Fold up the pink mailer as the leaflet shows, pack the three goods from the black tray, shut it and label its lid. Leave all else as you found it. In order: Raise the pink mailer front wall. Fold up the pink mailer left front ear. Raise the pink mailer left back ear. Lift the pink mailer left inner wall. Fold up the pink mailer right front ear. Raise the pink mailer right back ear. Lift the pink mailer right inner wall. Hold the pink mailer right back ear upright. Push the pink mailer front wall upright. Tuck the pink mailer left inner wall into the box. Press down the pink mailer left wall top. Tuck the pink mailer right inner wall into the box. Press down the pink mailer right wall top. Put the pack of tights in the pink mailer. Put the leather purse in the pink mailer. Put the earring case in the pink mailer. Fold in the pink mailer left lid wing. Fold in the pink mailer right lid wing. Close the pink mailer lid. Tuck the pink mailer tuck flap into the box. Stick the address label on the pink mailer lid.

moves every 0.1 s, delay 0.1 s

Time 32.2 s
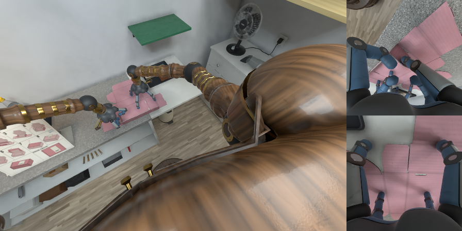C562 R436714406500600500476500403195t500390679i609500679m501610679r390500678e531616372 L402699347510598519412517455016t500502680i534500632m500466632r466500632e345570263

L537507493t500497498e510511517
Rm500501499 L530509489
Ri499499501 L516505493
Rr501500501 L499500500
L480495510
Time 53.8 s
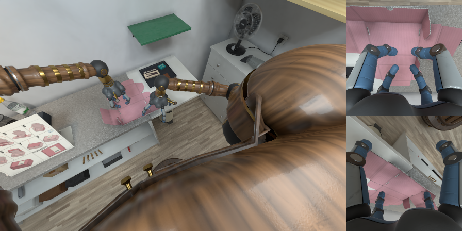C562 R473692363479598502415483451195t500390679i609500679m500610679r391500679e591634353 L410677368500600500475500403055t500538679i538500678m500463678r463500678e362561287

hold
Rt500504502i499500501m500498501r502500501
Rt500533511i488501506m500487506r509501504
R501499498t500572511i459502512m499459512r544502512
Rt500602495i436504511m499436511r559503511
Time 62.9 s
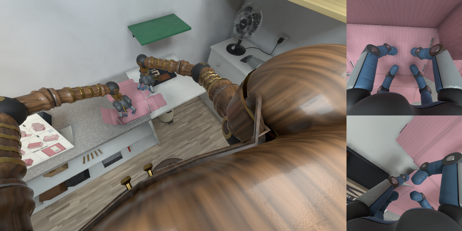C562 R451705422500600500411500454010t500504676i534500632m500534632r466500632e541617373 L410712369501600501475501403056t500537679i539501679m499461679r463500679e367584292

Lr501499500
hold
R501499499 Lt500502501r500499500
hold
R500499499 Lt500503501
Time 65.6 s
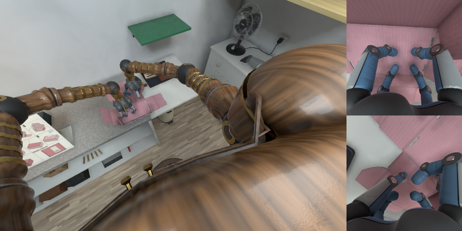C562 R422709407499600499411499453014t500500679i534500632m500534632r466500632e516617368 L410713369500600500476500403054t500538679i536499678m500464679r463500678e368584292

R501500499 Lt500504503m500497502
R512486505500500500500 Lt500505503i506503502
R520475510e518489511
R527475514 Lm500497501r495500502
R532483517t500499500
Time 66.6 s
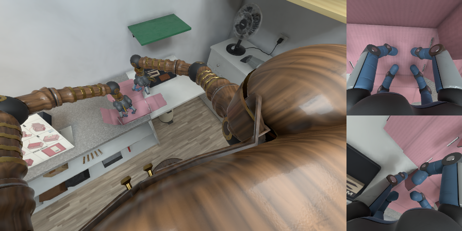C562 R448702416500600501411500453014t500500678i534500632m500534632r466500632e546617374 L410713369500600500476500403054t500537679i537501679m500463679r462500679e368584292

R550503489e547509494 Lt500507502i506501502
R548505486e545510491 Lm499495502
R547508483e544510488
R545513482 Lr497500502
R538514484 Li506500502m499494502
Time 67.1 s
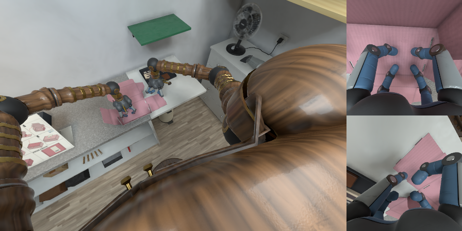C562 R475705410499600501411500454014t500500678i534500632m500534632r466500632e573623367 L409713369500600500476500403054t500537679i537501679m500463679r462500679e368584292

R520509490
hold
R498499499
Lt500507502m499494502
R499502499
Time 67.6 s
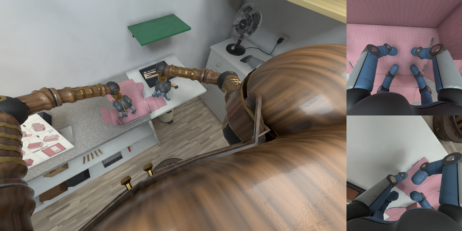C562 R483708406500600500411500453015t500500678i534500632m500534632r466500632e578624365 L409713369499600500476500403054t500538679i538501679m501463679r462500679e368584292

R498509499499499499500 Lm498493502
R497514499 Li506499503
R497511499
R498506498
R495502496
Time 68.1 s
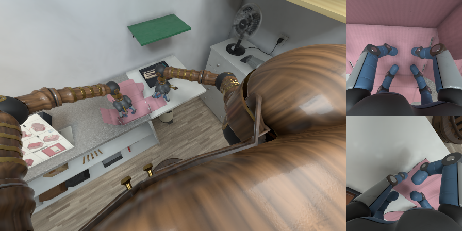C562 R482713406501600499412500453015t500500678i534500632m500534632r466500632e576626365 L409713369499600500475500403056t500539679i538500679m500462679r462500679e368584292

R492500495 Lt500505502
R490500494t500501500
R489498494501500499500
R490492494502500497500t500503499 Lt500504502
R491486495503500494500t500507497e485488511
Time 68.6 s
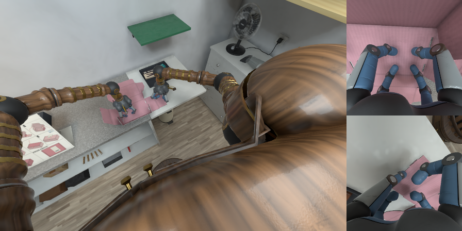C562 R479713405501600500412501453020t500495681i534500632m500534632r466500632e573626365 L409713369499600500475500403057t500539679i538500679m500462679r462500679e367585292

R490482494505500491500
R488482493506499488500t500509496 Lt500503502
R485483492507499487500t500510495
R484485491507500487500t500511494
R484487490506500488500t500512494 Lt500503501m499496501r497501501
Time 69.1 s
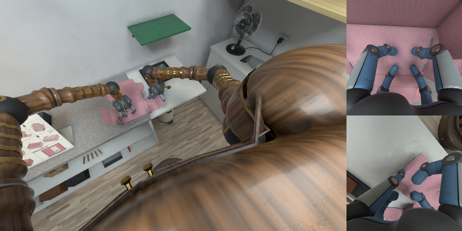C562 R475704403520597510414522454023t500491683i534500632m500534632r466500632e561619372 L409713369499600500475500403057t500538679i538500679m500461679r462500679e367585292

R484489491506500489500t500514493 Lm499496502
R484492490506500489500t500515491e460489505
R488495493504499493500t500515491e470486506
R501502500498499504500t500517490e506495503 Lt500502501
R514510506493500513500 Lm499497502r497502501
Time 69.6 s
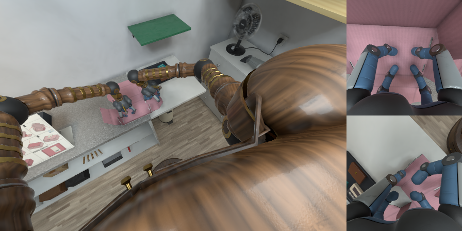C562 R470698400539590520421544458020t500494682i534500632m500534632r466500632e543612376 L409713369500600500475500403057t500538679i538500679m500461679r462500679e368585292

R520515509490500517500t500516490
R520516509490500518500t500516490
R520513510490500518500t500516490
R518508509492500515500t500514491 Lt500501501m499497502r498501501
R510503504496500509500t500510493 Li506499502
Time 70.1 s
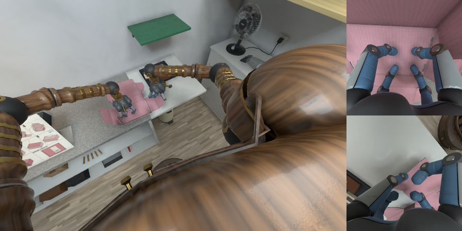C562 R479704405513599506413514453009t500505675i534500632m500534632r466500632e568618371 L409712369500600500475500403057t500539679i538500679m500462679r462500679e367585292

hold
Rt500490507
R500500500t500487509
Rt500488508 Lm499498501
hold
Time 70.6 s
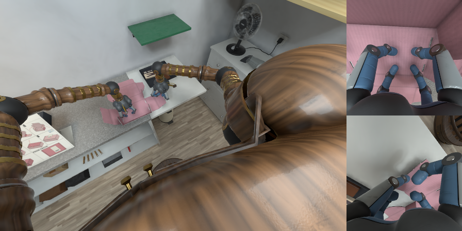C562 R482705406505600502412506453009t500506675i534500632m500534632r466500632e575620369 L409712369500600500475500403057t500538679i538500679m500461679r462500679e368584292

R501504500497500505500 Lt500501500
R503510501493500511500e516511489 Lm499499501
R506513502492500515500e521515484
R506514503492500517500 Lt500500501m499499502
R504512502491500517500
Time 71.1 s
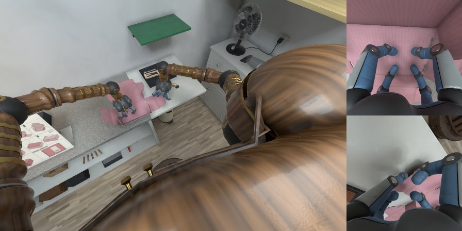C562 R483710406488599493413486453014t500501678i534500632m500534632r466500632e584627362 L409713369500600500475500403057t500539679i538500679m500462679r462500679e368584292

R501510501491500516500 Lr499501502
R497506499493500516500t500499500 Lr499501501
R494504496493500515500 Lm499499501
R491500494495500510500
R488495493497501505500 Lt500499500
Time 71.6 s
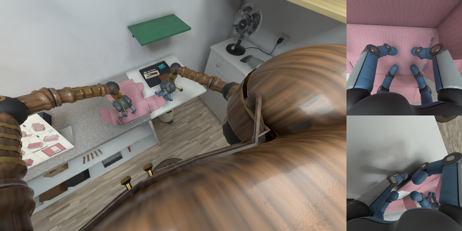C562 R481713406462590479421457457014t500500678i534500632m500534632r466500632e587635354 L409713369500600500475500403057t500538679i538500679m500462679r462500679e367584292

R486484492e497497504 Lm499500501
R485474491e499491509 Li505499502
R481467489501499498500t500501500e496486513
R476464487503499495500
R470466484504500492500
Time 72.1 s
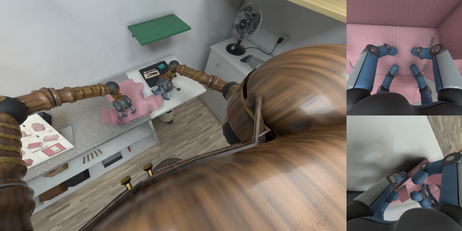C562 R474703402459588478422453458016t500498679i534500632m500534632r466500632e586633356 L409712369500600500475500403057t500538679i538500679m500462679r462500679e367584292

R467470482504500492500t500503499 Lr499500500
R462477479503500494500
R458484477502500496500e466489517
R455494476t500502498e464494513
R456502476t500503498e464501508 Lt500498500r500500501
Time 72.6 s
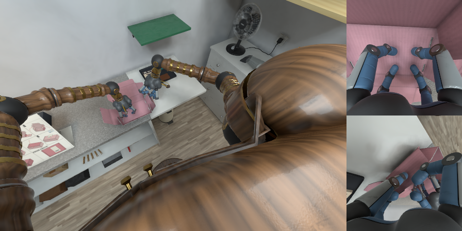C562 R455689392470594484417466456013t500501679i534500632m500534632r466500632e574625366 L409713369500600500475500403057t500538679i538500679m500462679r462500679e367585292

R481502489501500499500t500500499 Li504499502
R515498507502500496500t500497502 Lm499501500
R538499520503500494500t500495503
R545505524504500492500t500496502 Lt500499499
R545504524504503492500t500497501e520487502 Lr500501500
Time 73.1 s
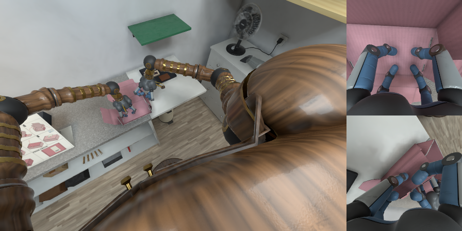C562 R454688391476596487415473455013t500501678i534500632m500534632r466500632e570622369 L409712369500600500475500403056t500538679i538500679m500461679r462500679e368584292

R542496523503508493500 Lm499502500
R528480522502511494500t500501500 Lt500501500
R511466519501512494500 Lr500499500
R492460517501512494500
R477463514502512495500e469475519 Li504498502r501499500
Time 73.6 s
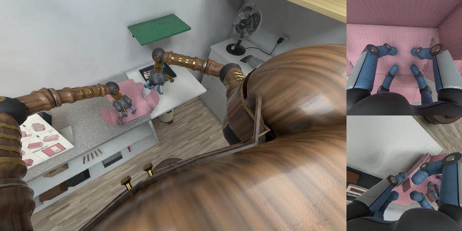C562 R471679405487599494406486469015t500500679i535500632m500534632r466500632e575612372 L409713369500600501475501403055t500537678i538500679m500462679r461501679e367585292

R464473511502512495500e457477519 Lt500501501r501499501
R456484510502512495500e447482516
R452493509502511495500e442486511
R451497509502510496500e441488507 Lr501499501
R450498508502510497500e440489503 Lt500502501i503498502
